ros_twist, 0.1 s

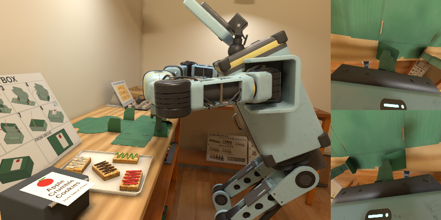R 438 -74 45, 0 30 -95, 0 -95 -30, 0. L 439 83 45, 0 -30 -95, -1 -95 30, 0. Base. Camera 287 994 326, 13 -97 -22, -99 -15 5

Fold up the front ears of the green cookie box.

right_twist: {linear: {x: -0.001, y: 0.018, z: -0.074}, angular: {x: 0.09, y: 0.02, z: 0.00}}
right_gripper: {position: 0.000}
left_twist: {linear: {x: 0.004, y: -0.017, z: -0.068}, angular: {x: -0.09, y: -0.01, z: 0.00}}
left_gripper: {position: 0.000}
cmd_vel: {linear: {x: 0.000, y: 0.000}, angular: {z: 0.00}}
